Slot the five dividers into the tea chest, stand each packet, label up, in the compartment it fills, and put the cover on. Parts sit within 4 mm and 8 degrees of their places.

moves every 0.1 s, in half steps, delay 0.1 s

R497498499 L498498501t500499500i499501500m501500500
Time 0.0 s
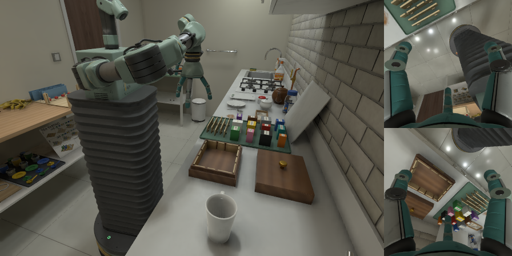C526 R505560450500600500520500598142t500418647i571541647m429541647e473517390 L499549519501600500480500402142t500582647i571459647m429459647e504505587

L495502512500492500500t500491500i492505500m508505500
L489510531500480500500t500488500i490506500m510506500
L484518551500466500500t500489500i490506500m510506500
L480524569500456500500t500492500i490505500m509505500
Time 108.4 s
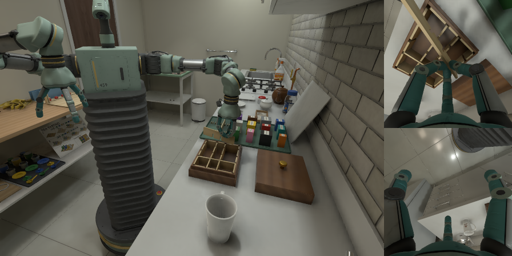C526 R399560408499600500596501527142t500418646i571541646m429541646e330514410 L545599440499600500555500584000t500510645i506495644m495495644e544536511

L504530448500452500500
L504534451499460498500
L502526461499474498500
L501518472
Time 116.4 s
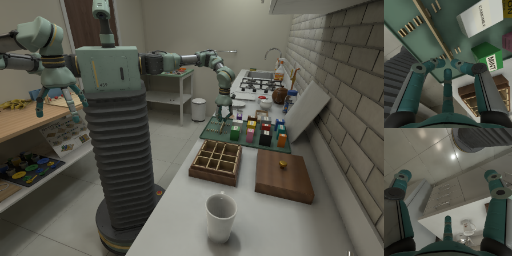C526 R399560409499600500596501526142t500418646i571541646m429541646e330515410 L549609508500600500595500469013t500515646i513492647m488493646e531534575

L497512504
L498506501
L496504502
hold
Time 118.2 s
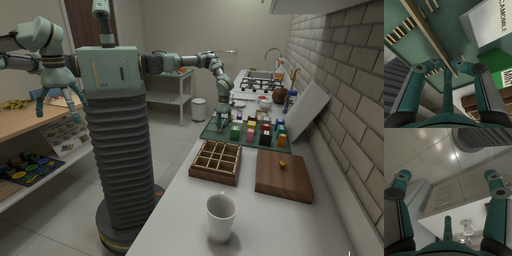C526 R399560409499600500596501527142t500418646i571541646m429541646e330515410 L549619509500600500595500468013t500515646i512493647m488493646e532536573

Lt500501500i495503500m504502500
Lt500501500i495503499m499500500
Li494504499
Lt500493497i493505495m506504496
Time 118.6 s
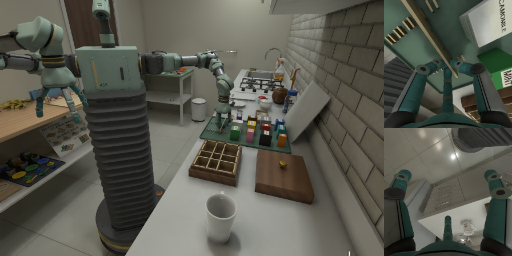C526 R399560409499600500596501526142t500418646i571541646m429541646e330515410 L549619509500600500595500468007t500514647i508495647m491494647e532536573

Lt500483491i482511486m519511487
Lt500475485i474516475m529517477
Lt500474484i472517474m528517476
Li473517474
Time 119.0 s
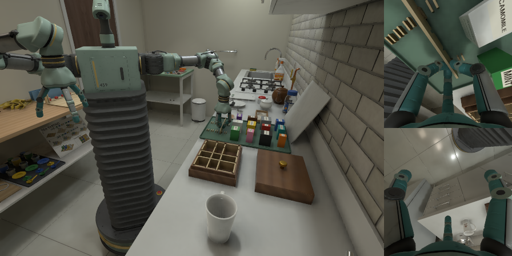C526 R399560409499600500596501527142t500418646i571541646m429541646e330515410 L549619509500600500595500468000t500512646i504496645m494496644e532536573

Lm527516477
hold
hold
L498480501
L497458499
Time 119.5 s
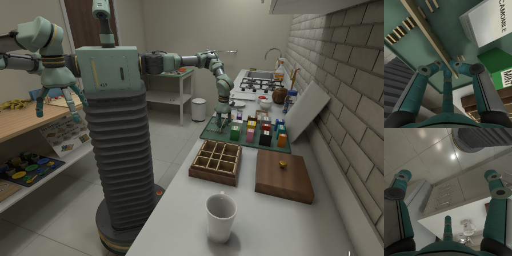C526 R399560409499600500596501527142t500418646i571541646m429541646e330515410 L549619509500600500595500468000t500511646i504496645m494496644e532536573

L498426492
L499402480e500488500
L499400460500492500500e513492477
L499410442500484500500e525500457
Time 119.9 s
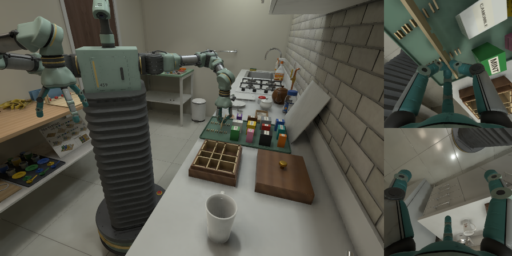C526 R399560409499600500596501527142t500418646i571541646m429541646e330515410 L549609507500600500595500468000t500511646i504496645m494496644e532535574

L499436428500470500500
L500458426500460500500
L500478426500452500500
L500488428500450500500
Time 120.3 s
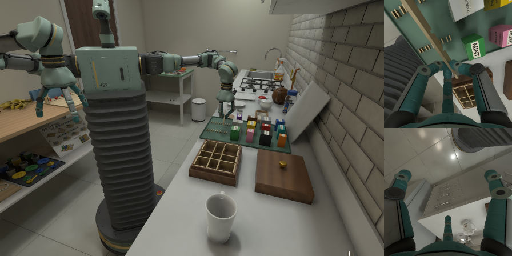C526 R399560408499600500596501526142t500418646i571541646m429541646e330515410 L549599495500600500599500486000t500511646i504496645m494496644e537535565

L500492426500448500500
L500494426500448500500
L500496426500448500500
L500498426500448500500
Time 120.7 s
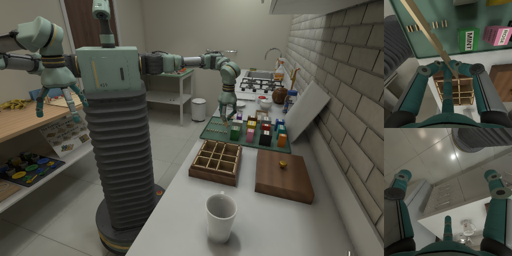C526 R399560409499600500596501527142t500418646i571541646m429541646e330515410 L549598485500600500599500511000t500511646i504496645m494496644e540536557

L500498426500448500500
L500496426500448500500
L500496428500448500500
L499496428500448500500
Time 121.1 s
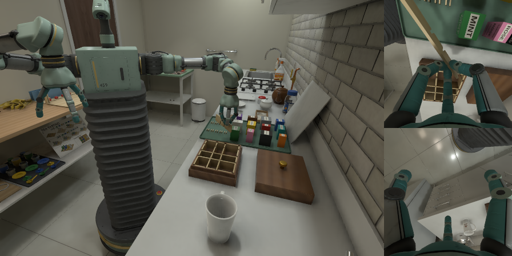C526 R399560408499600500596501526142t500418646i571541646m429541646e330515410 L550598473500600500593500538000t500511646i504496645m494496644e543536545

L500496430500448500500
L499496433500448500500
L501496436500448500500
L499498442500448500500
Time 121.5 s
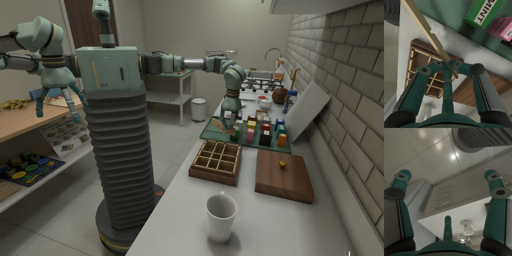C526 R399560408499600500596501527142t500418646i571541646m429541646e330515410 L550598462499600500578501562000t500511646i504496645m494496644e545537534

L499502446501448497500
L498508449501448497500
L498516454500448500500e500504444
L498522458500450500500
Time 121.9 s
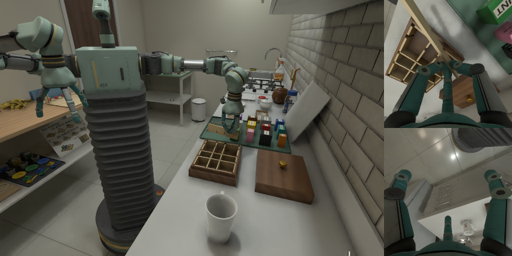C526 R399560408499600500596501527142t500418646i571541646m429541646e330515410 L551600452500600500555500584000t500511646i504496645m494496644e545538523

L498526458500454500500
L499528460500460500500
L498524465500472500500
L498516474
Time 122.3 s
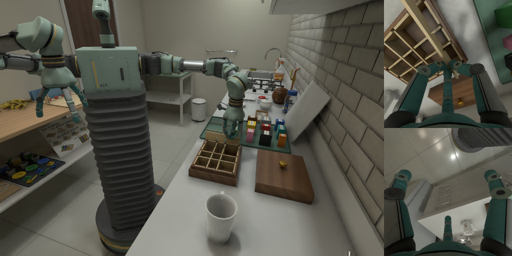C526 R399560408499600500596501526142t500418646i571541646m429541646e330515410 L551604446500600500536500593000t500511646i504496645m494496644e545539518

L497506486
hold
hold
hold
hold
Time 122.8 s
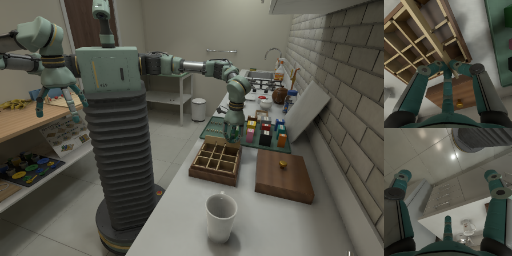C526 R399560409499600500596501527142t500418646i571541646m429541646e330515410 L551606444500600500532500595000t500511646i504496645m494496644e544540514

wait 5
L496498502502500499500
L495500503504502498500
L495504503
L495508503504502498500
L495510503
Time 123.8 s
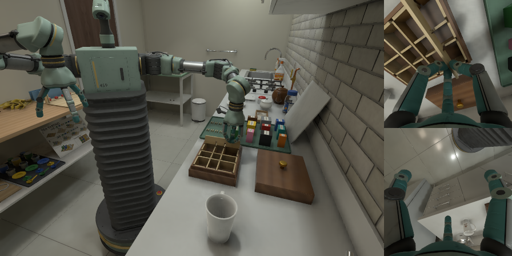C526 R399560409499600500596501527142t500418646i571541646m429541646e330515410 L551606444500600501533499594000t500511646i504496645m494496644e544540513

L496512502
L496512502
L496512502
L496512502
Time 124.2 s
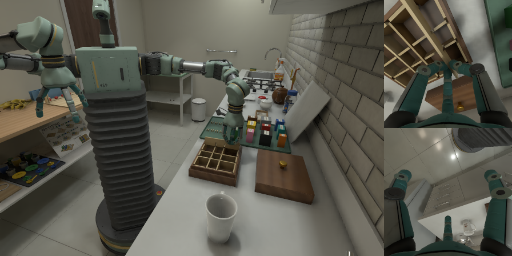C526 R399560408499600500596501526142t500418646i571541646m429541646e330515410 L550608444501600502533498594000t500511646i504496645m494496644e544541513

L496514502
L496514502
L498514501
L498512501
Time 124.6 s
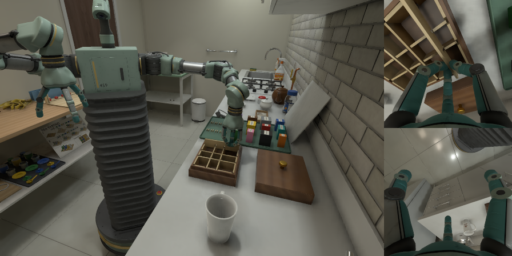C526 R399560408499600500596501527142t500418646i571541646m429541646e330515410 L550611444501600502533497594000t500511646i504496645m494496644e544542513

L498512501
L496512502
L496512502
L496512502
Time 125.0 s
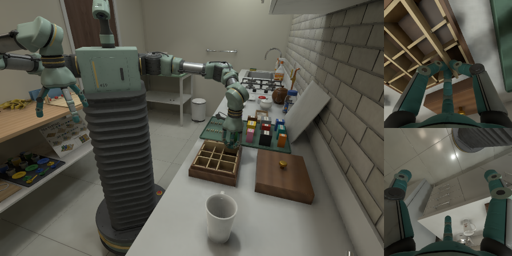C526 R399560408499600500596501527142t500418646i571541646m429541646e330515410 L550613444500600502533498594000t500511646i504496645m494496644e544543512

L496512502
L496512502
L496512502
L498512501
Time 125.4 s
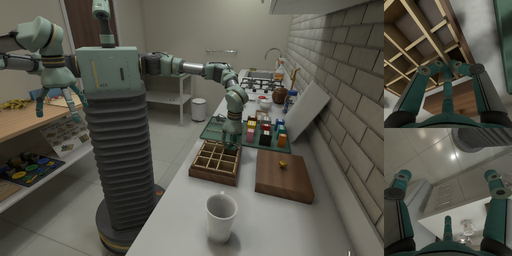C526 R399560408499600500596501527142t500418646i571541646m429541646e330515410 L550616444500600502533498594000t500511646i504496645m494496644e544544512

L498510501
hold
hold
L496498502
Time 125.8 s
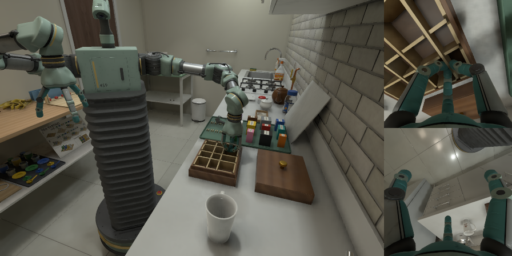C526 R399560408499600500596501527142t500418646i571541646m429541646e330515410 L550618444500600502533498594000t500511646i504496645m494496644e544545512

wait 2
Lt500485491i482511486m517510487
Lt500497499i497502498m503502498
Lt500501500i501499500m499499500
Lt500502500i502499500m498499500
Lt500502500
Li501500499
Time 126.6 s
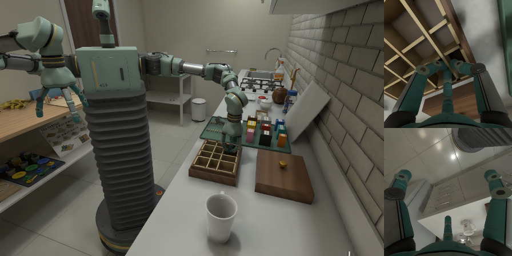C526 R399560408499600500596501526142t500418646i571541646m429541646e330515410 L550618444500600502533498594005t500514646i506494646m492494645e544545512

hold
Lt500501499
hold
Lt500500499i501500500
hold
Lt500498501
Lt500498500i501500501
hold
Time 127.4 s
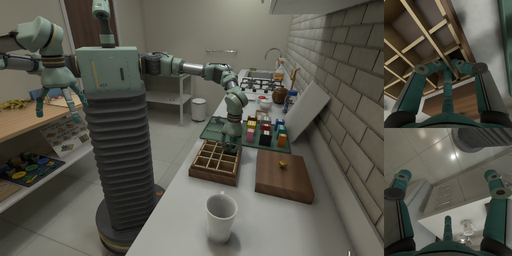C526 R399560408499600500596501527142t500418646i571541646m429541646e330515410 L550618444500600502533498594006t500514646i507494645m491494645e544545512

Lt500501500i502499501m498499500
R496498502500494500500 L499484503t500512500i515492501m488493501
R497498504500488500500 L501466506t500516500i521490501m485492501
R496498505499478498500 L513438516500506500500t500512500i522489500
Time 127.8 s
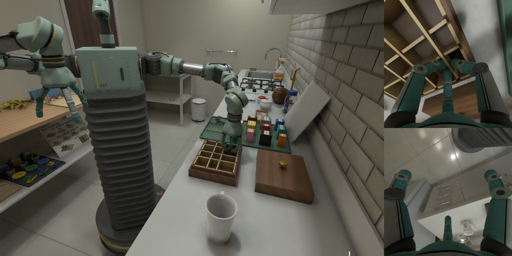C526 R399560408499600500596501528142t500418646i571541646m429541646e330515410 L550618444500600502533498594017t500520646i512492645m487492645e544545512

R497498506499468498500 L526416529500512500500t500504500i518492500m493496501
R495498507499462498500 L549416551498522501500i509497500m497499501
R495498507500458500500 L571428571498530501500i498502501
R495498507500458500500 L591454588498534501500i493503501
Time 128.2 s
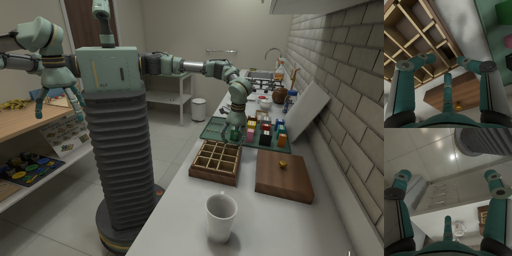C526 R399560409500600500590500543142t500418646i571541646m429541646e330514410 L555606448500600502540498592044t500527646i531483646m477486646e544541516

R497498508500458500500 L600474597498536501500
R497498506500458500500 L602488596498536501500i496502500
R497498506500460500500 L597494594498536501500i498501500
R494498505500460500500 L587496583497536499500
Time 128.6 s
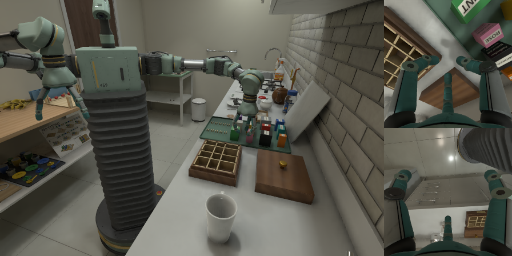C526 R399560410500600500577500564142t500418646i571541646m429541646e329513411 L573602464500600501558500581039t500527646i524486647m476487647e545538529

R495498507500460500500 L575496574497536499500
R495498507500458500500 L561496561499532498500
R495498507500458500500 L549496551499526498500
R497498506500464500500 L536498538
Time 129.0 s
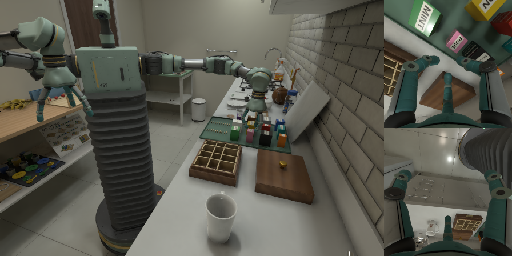C526 R398560411500600500563500578142t500418646i571541646m429541646e329512411 L583602474499600500571500571039t500527646i524486647m476487647e545538533

R496498505500470500500 L525498525
hold
R496496502499490498500 L504496507
hold
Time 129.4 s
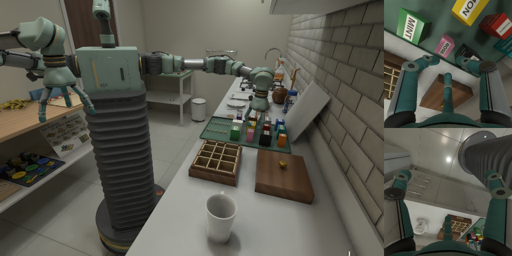C526 R398560411499600500550500587142t500418646i571541646m429541646e328511411 L587603477500600500574500567039t500527646i524486647m476487647e545538534

hold
hold
R497498504500500500500
B503506500
B509517500
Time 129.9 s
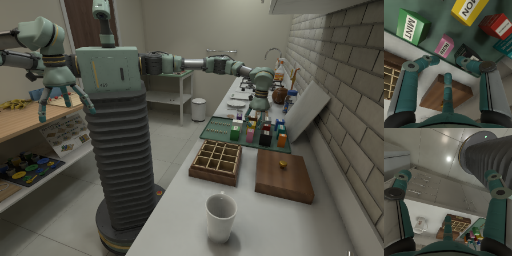C526 R398560411500600499549500587142t500418646i571541646m429541646e329511411 L587603478500600500574500567039t500527646i524486647m476487647e545538534

B517531500
L511506499 B524543500
R517500498 B528550500
B528551500
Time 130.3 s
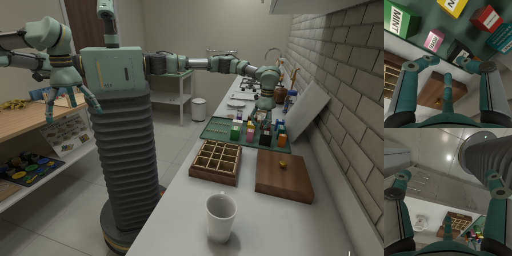C526 R408560409501600499549500587142t500418646i571541646m429541646e340511408 L597601475501600500574499567039t500527646i524486647m476487647e556538531

B525545500
B520535500
B512521500
hold
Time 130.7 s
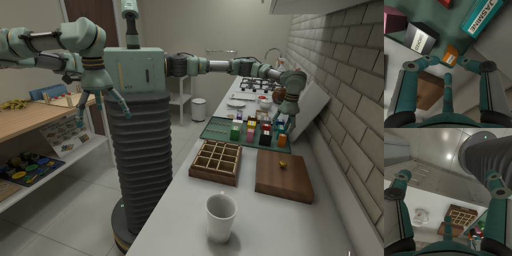C526 R433560403499600500549501587142t500418646i571541646m429541646e360511404 L621604470499600500574500567039t500527646i524486647m476487647e576538527

hold
hold
hold
hold
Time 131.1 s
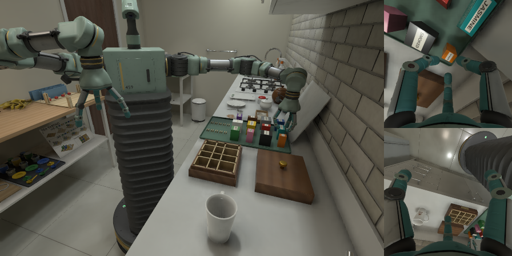C526 R430559404501600499549500587142t500418646i571541646m429541646e361511404 L620601470501600500574500567039t500527646i524486647m476487647e579537527

hold
hold
hold
hold
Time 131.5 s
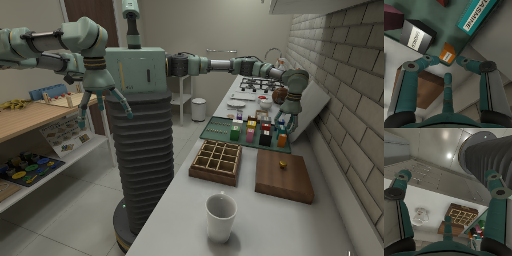C526 R433560403500600500549500587142t500418646i571541646m429541646e363511403 L622603469500600500574500567039t500527646i524486647m476487647e579538526

hold
hold
hold
hold
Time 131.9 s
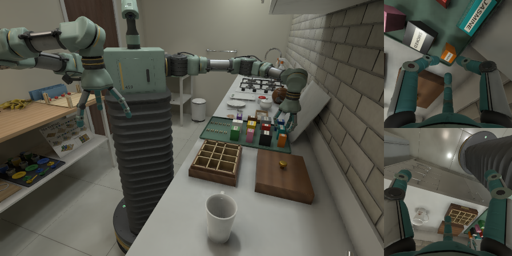C526 R432560403500600499549500587142t500418646i571541646m429541646e362511403 L621602470500600500574500567039t500527646i524486647m476487647e579538526

L500504500
L499508498500502500500
L497512499
L497512499
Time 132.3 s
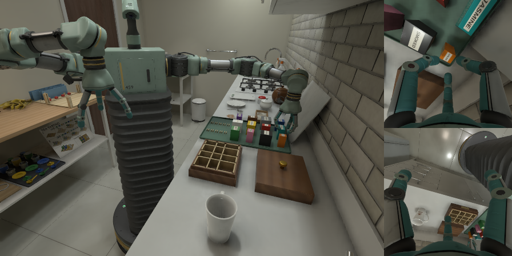C526 R432560403500600500549500587142t500418646i571541646m429541646e362511403 L622603469500600500574500567039t500527646i524486647m476487647e579538526

L498510501
L498508501
hold
hold
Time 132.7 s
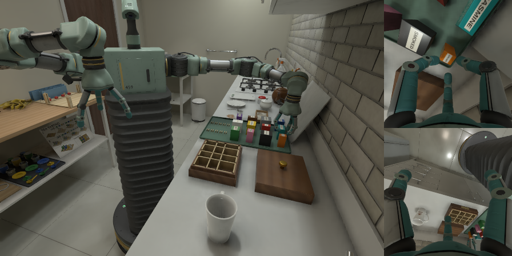C526 R432560403500600500549500587142t500418646i571541646m429541646e362511403 L622606469500600500575500567039t500527646i524486647m476487647e579538525

hold
hold
L496512505
L495528507500502500500
L496540509
